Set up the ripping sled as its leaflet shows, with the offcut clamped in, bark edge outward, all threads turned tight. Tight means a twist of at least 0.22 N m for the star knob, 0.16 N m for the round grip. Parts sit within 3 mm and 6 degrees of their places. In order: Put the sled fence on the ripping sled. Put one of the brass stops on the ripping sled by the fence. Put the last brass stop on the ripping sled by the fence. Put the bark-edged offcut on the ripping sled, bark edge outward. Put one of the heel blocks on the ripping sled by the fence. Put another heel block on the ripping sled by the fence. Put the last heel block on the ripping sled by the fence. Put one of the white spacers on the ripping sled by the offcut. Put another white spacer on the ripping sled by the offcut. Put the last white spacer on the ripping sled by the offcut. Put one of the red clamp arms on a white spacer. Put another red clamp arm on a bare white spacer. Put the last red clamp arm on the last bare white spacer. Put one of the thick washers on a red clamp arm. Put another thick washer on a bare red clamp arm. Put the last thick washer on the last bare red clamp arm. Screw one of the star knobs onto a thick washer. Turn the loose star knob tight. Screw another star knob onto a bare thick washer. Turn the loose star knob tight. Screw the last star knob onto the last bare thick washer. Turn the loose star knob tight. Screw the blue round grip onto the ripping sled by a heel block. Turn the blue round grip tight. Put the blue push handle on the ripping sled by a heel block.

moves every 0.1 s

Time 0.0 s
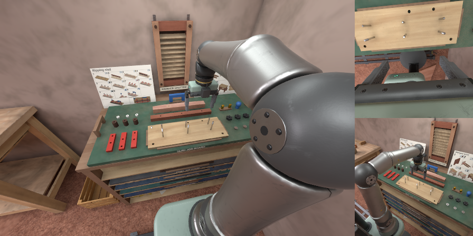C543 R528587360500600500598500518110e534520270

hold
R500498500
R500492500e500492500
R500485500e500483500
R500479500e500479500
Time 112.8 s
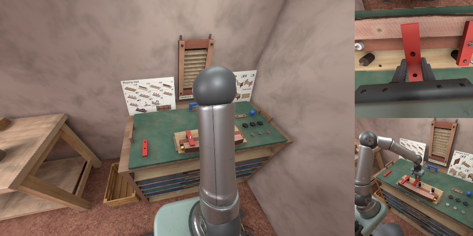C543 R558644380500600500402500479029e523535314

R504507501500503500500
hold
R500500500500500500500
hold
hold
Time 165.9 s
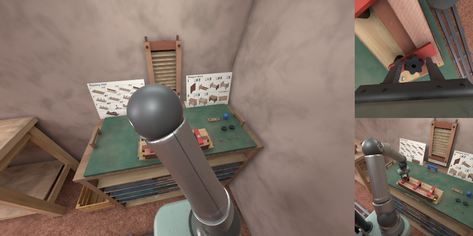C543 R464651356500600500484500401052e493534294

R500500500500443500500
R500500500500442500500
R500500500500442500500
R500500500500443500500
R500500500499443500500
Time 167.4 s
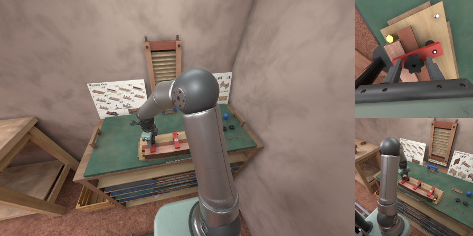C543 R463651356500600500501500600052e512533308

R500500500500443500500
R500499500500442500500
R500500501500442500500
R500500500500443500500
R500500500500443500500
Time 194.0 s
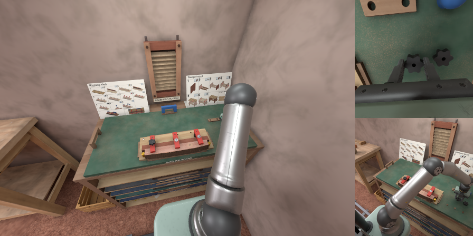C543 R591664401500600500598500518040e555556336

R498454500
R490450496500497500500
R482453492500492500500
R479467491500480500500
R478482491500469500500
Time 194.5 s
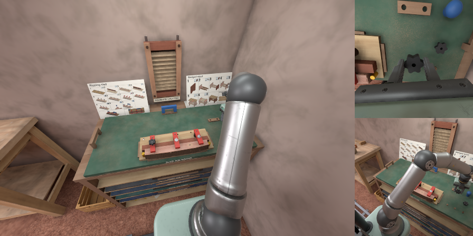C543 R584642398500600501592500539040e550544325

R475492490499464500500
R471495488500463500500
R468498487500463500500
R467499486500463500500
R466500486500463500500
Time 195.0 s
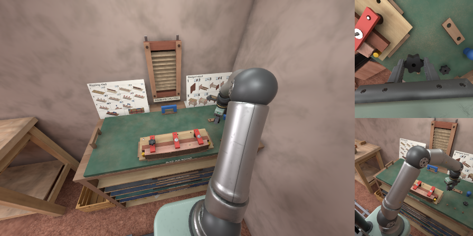C543 R567640391500600501544499590040e547536316

R466500486500464500500
R466500486499464500500
R466500486499463500500
R466500486500463501500
R466500486500463501500
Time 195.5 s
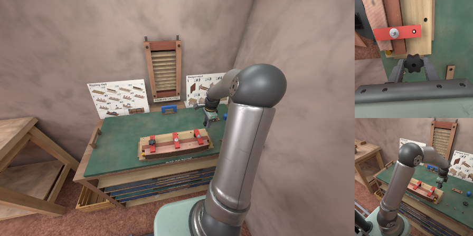C543 R548640383500600500475500597040e544532308

R467500486500463500500
R466500486500463500500
R466499486500463500500
R466500486500464500500
R467500486500464500500
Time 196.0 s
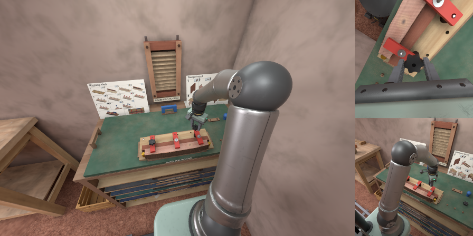C543 R529640375500600500418500557040e541529303

R467500486499463501500
R466500486499463501500
R466500486500463500500
R466499486500463500500
R467500486500464500500
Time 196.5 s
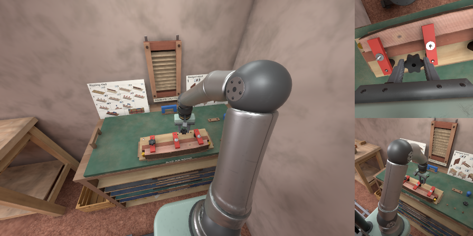C543 R510640368500600500401500489040e538527301

R471502488500467501500
R475503490500471501500e507503506
R484508493500481500500e514506513
R492513497500492500500e513508515
R496511499e508506511
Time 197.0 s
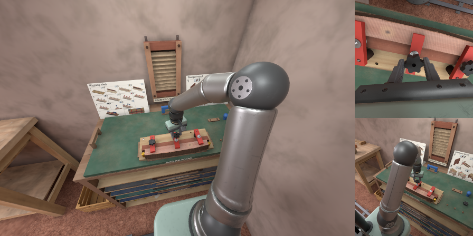C543 R501644364500600500412500453040e542529305

hold
R500500499500500500500
R500500500
hold
R500503500
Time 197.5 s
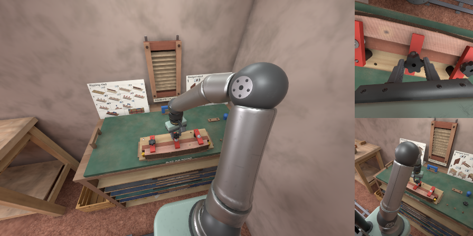C543 R500645364500600500412500453040e542530306

R500507500
R500508500e506505508
R500507500e508505508
R501506500e506504507
R499506500e505504506
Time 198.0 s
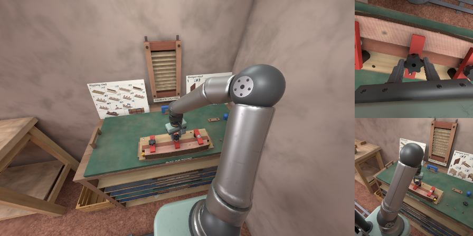C543 R500649364500600500412500453040e545532310

R500506500e505505506
R500506500500501500500e505504506
R500504500500520500500
R500503500500543500500
R500503500500555500500
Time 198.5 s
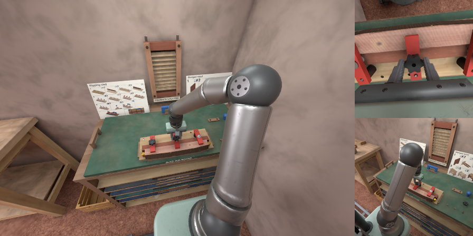C543 R500650364500600500400500494040e544533311

R500503500500558500500
R500503500500559500500
R500503500500559500500
R500503500500558500500
R500503500500558500500
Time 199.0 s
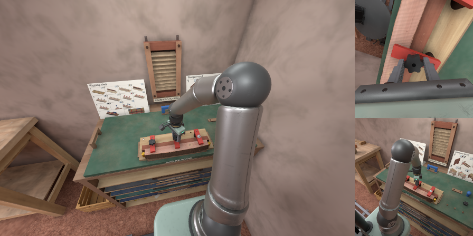C543 R500650364500600500449500586040e535530307

R499503500500558500500
R499503500500558500500
R499503500500559500500
R500503500500559500500
R500503501500558500500
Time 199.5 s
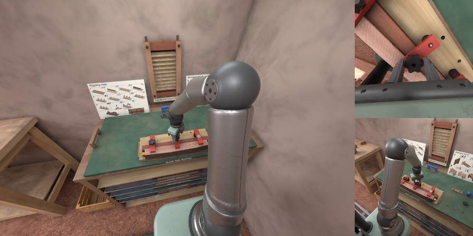C543 R500650364500600500554500584040e528529305

R500503501500558500500
R500503501500559500500
R500503501500559500500
R500503501500559500500
R500503501500558500500
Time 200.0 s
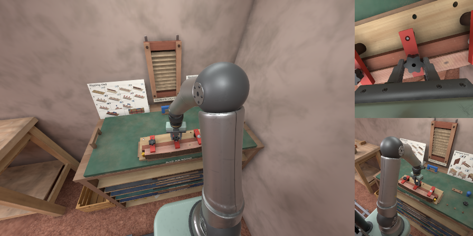C543 R500651364500600500600500490040e522529303

R500503501500558500500
R500503501500559500500
R500503501500559500500
R500503501500559500500
R500503500500558500500
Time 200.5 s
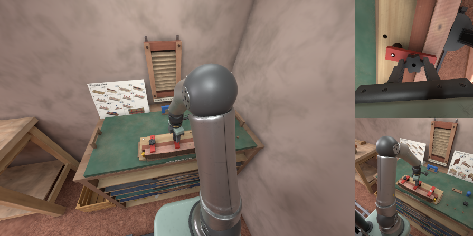C543 R500651364500600500537500407040e517529301

R500503500500558500500
R500503500500559500500
R500503500500559500500
R500503500500558500500
R500503500500558500500
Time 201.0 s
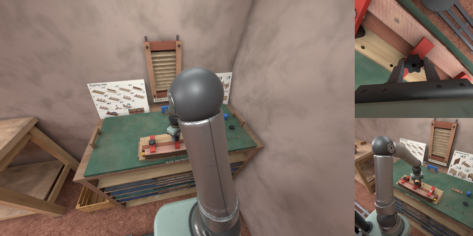C543 R500651364500600500434500425040e510530299

R500503500500559500500
R500503500500557500500e479505496
R500503500500539500500
R500503500500516500500
hold
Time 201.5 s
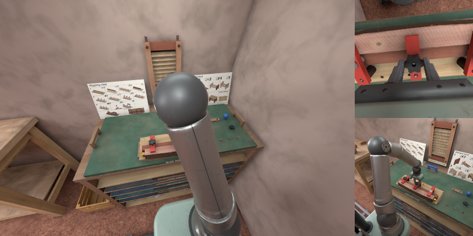C543 R500651364500600500401500483040e503531297

hold
R500503500500500500512
hold
hold
hold
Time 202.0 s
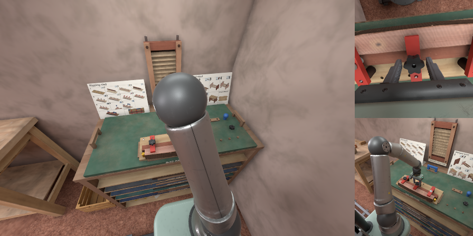C543 R500652364500600500401500483052e503531297

R499499500500491500500e495502498
R499499500500468500500
R500500500500450500500
R502500501500444500500
R500500500500443500500
